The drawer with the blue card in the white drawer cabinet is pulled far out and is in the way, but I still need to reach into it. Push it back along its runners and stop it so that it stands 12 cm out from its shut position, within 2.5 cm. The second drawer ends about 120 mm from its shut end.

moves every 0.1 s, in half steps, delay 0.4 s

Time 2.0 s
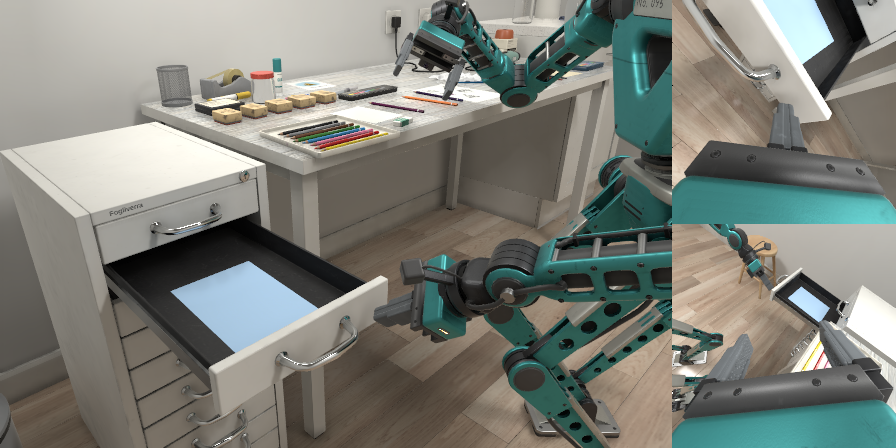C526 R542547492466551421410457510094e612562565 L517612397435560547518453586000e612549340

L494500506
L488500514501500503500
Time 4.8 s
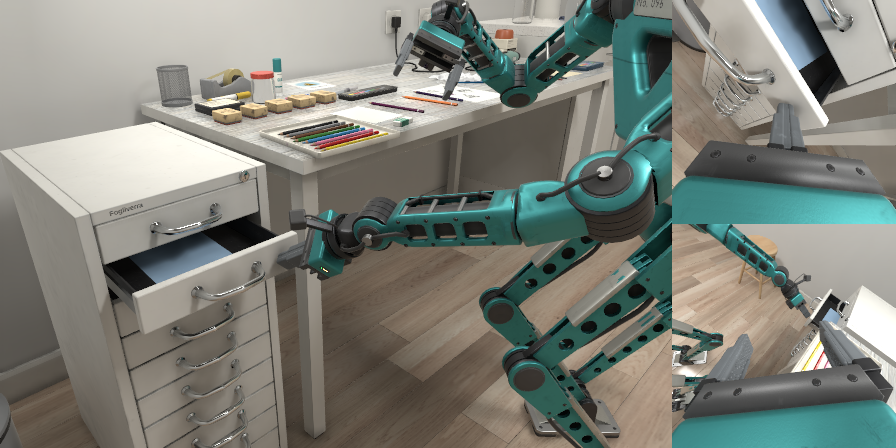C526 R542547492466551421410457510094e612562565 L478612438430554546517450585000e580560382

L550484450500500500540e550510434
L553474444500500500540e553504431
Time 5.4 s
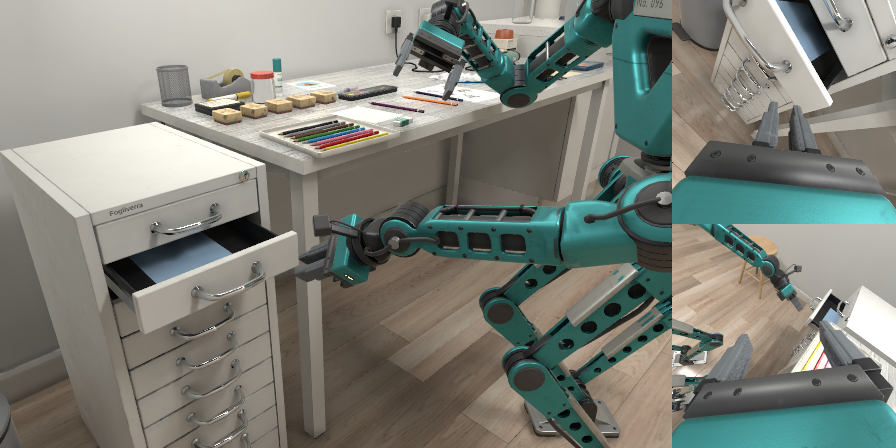C526 R542547492466551421410457510094e612562565 L491608425430555546516450585028e592562365

L516480483500502500539
L511486488500500500500
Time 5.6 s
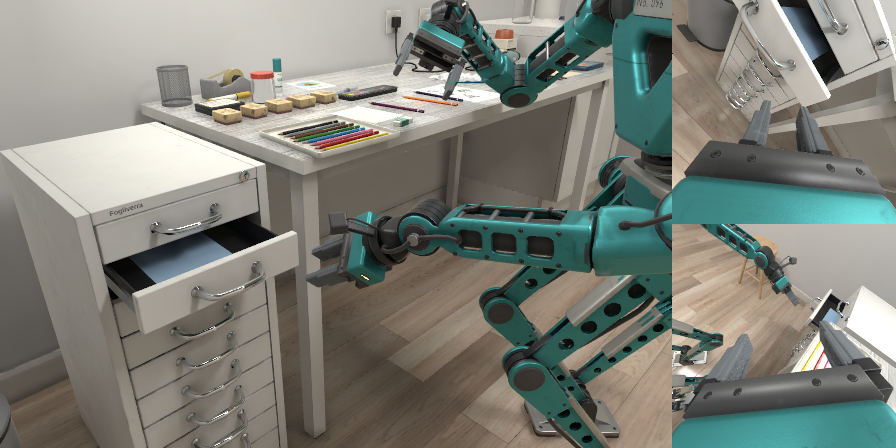C526 R542547492466551421410457510094e612562565 L494605421430555546516450585042e595561362

hold
hold
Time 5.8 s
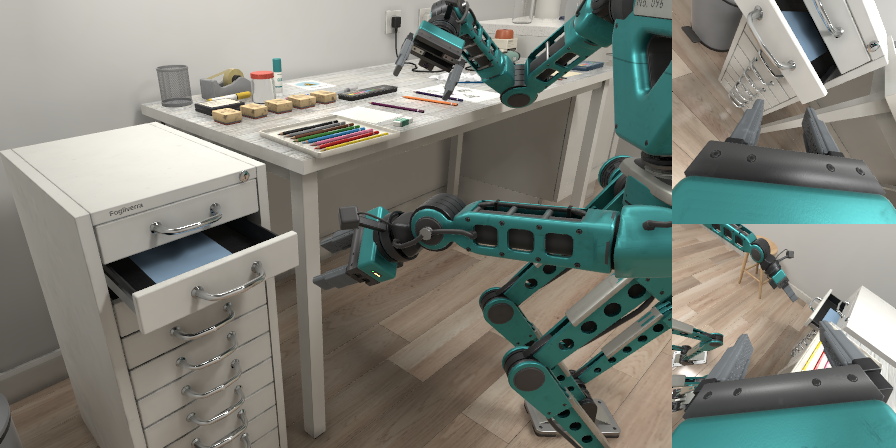C526 R542547492466551421410457510094e612562565 L498601418430554546517450585064e599559356

hold
hold
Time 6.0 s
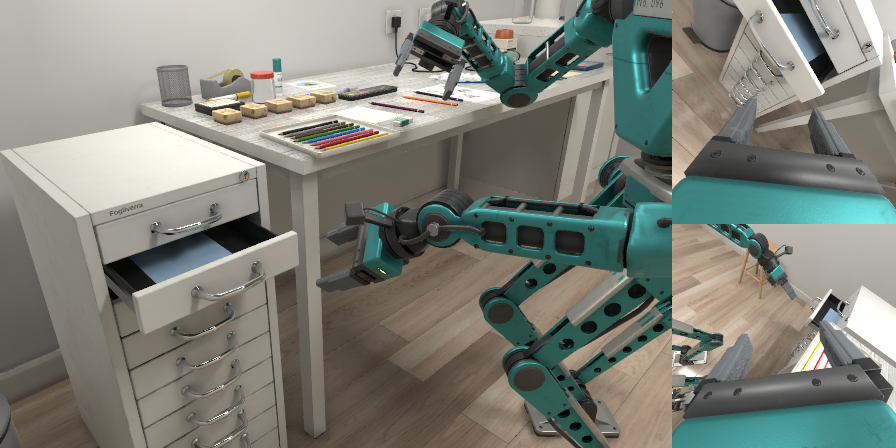C526 R542547492466551421410457510094e612562565 L499600417430555546517450585078e599558354

hold
hold
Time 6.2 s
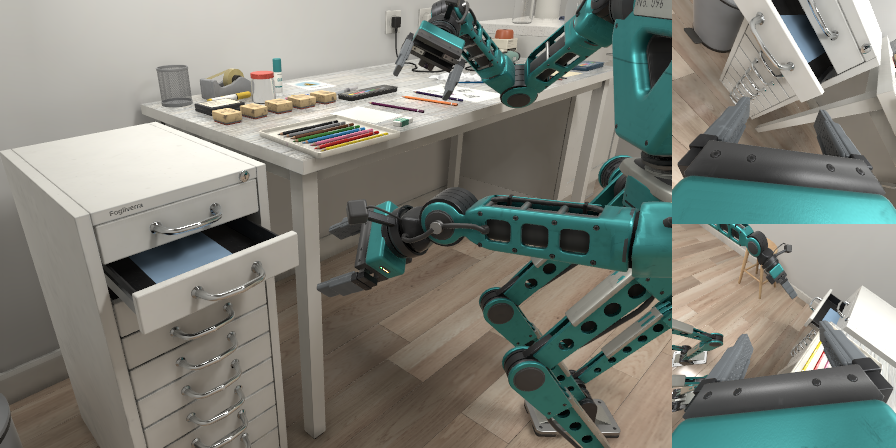C526 R542547492466551421410457510094e612562565 L499599416430554546517450585094e600558353

hold
hold
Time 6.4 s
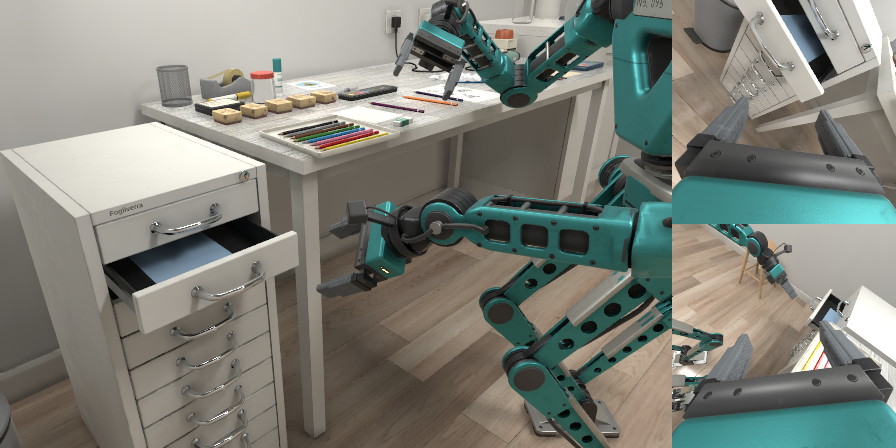C526 R542547492466551421410457510094e612562565 L499599416430554546517450585094e600558354

hold
hold
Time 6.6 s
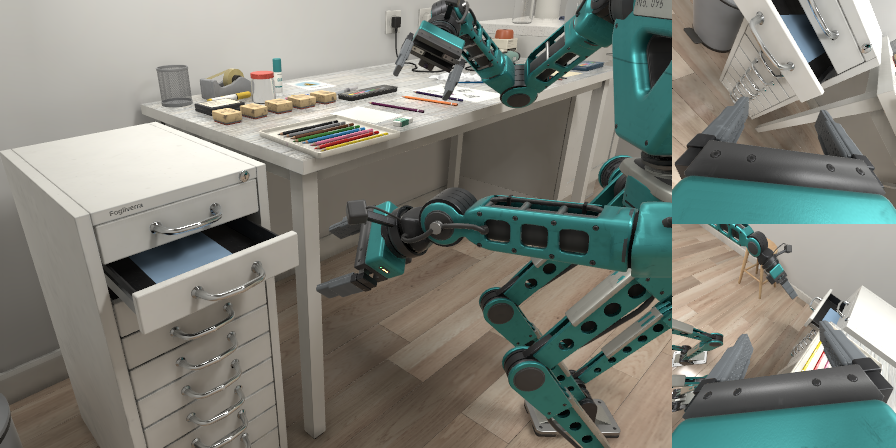C526 R542547492466551421410457510094e612562565 L499600416430554546517450585094e600558354

hold
hold
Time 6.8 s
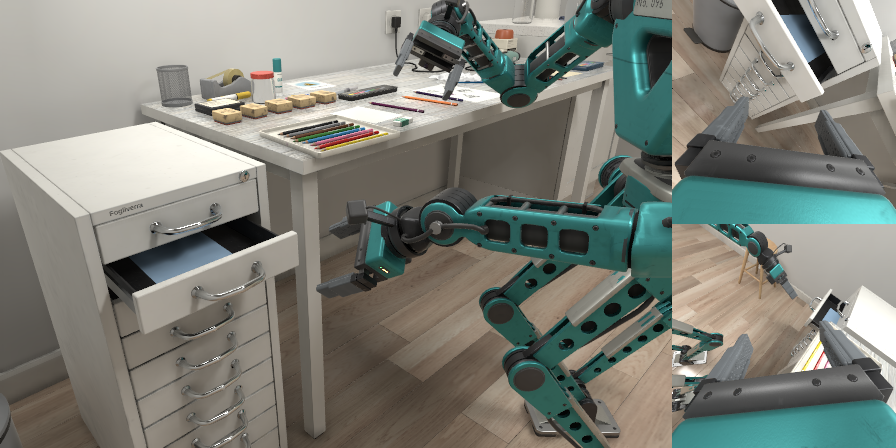C526 R542547492466551421410457510094e612562565 L499600416430554546517450585094e600558354

hold
hold
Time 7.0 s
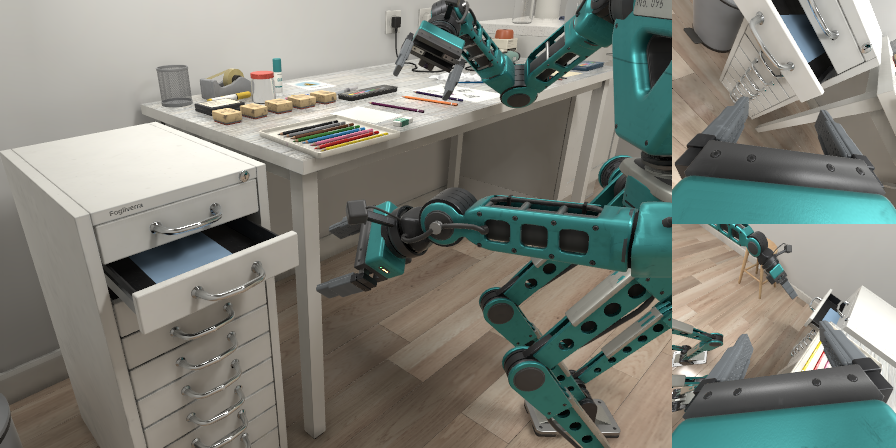C526 R542547492466551421410457510094e612562565 L499600416430554546517450585094e600558354

done
